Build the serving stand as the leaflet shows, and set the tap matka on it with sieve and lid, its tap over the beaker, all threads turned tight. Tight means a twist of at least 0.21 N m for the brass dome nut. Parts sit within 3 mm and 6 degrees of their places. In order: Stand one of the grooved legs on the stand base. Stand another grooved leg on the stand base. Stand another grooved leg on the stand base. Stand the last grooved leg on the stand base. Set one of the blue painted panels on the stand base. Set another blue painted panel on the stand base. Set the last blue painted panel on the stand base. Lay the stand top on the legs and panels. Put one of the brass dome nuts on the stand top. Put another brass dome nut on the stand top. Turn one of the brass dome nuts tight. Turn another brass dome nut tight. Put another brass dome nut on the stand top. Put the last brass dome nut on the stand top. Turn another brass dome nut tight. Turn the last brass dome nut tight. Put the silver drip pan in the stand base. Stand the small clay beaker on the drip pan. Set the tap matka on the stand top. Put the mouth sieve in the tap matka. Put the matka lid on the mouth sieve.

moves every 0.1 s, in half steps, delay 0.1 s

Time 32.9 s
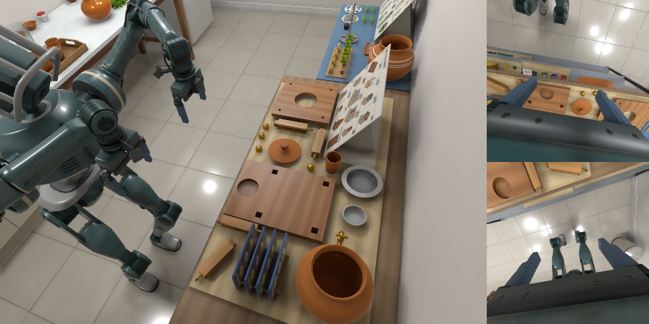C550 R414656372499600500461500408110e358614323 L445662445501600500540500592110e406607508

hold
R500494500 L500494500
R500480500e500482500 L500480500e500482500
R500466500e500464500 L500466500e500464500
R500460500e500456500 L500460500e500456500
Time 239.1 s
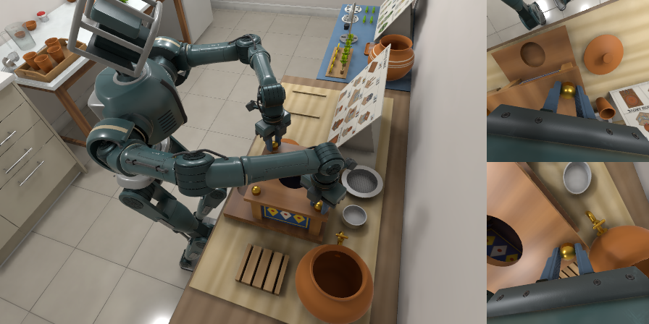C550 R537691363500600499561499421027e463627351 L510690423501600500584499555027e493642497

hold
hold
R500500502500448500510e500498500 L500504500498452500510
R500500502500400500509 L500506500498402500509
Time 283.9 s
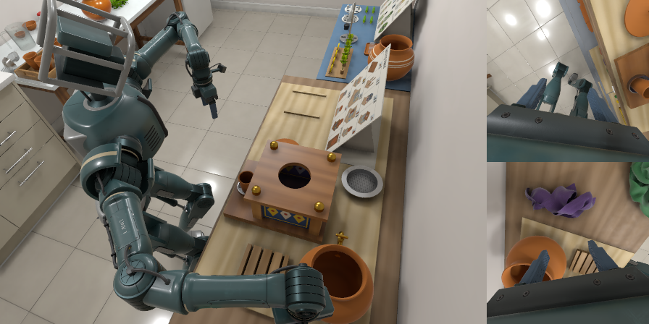C550 R518683291500600500403500477074e444639298 L451686472500600500549500413078e422637541

R500500500 B498492550
B499493543
B499494534
B499496525
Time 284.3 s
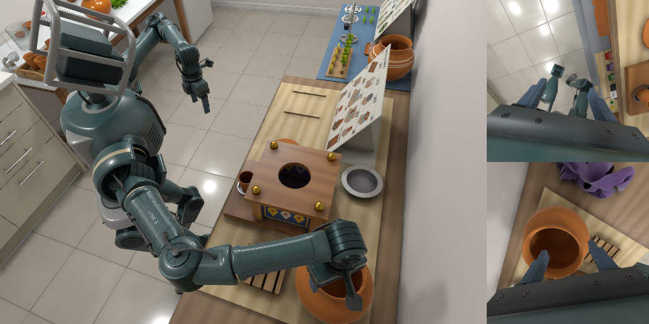C550 R536683311500600499407500462074e462639306 L442686478500600500562500422078e403637542

B499498516
hold
hold
hold
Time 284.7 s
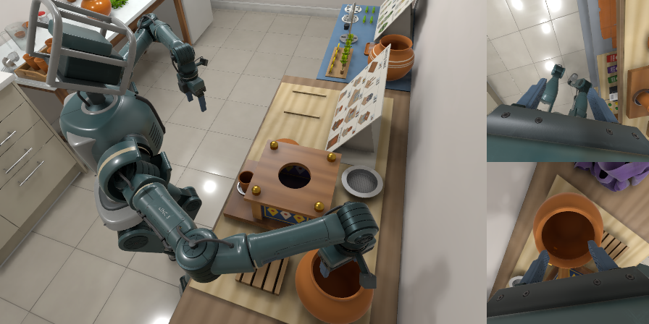C550 R542683318500600499409500458074e468639309 L439686480500600500567500425078e396637542

hold
hold
R501520496
R502542492
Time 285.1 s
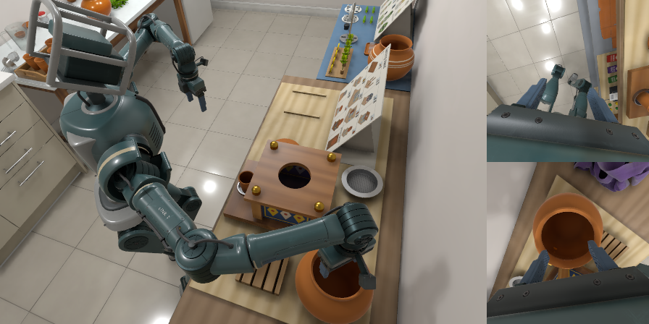C550 R542683318500600499409500458074e468639309 L439686480500600500566500425078e397637542

R501564494
R500572498
R500564500
R500548500
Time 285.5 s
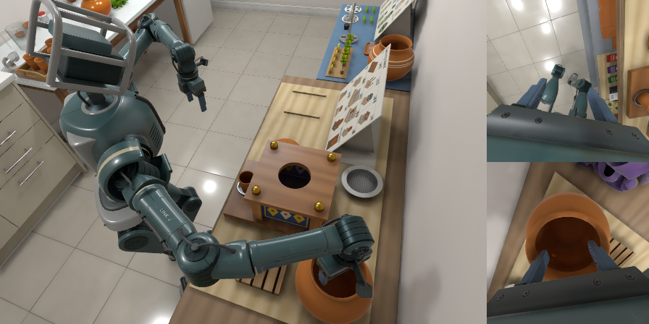C550 R542695317500600499409500458074e467642308 L439686480500600500566500425078e397637542

R500534500
R500526500500500500536
R500514500
R500506500
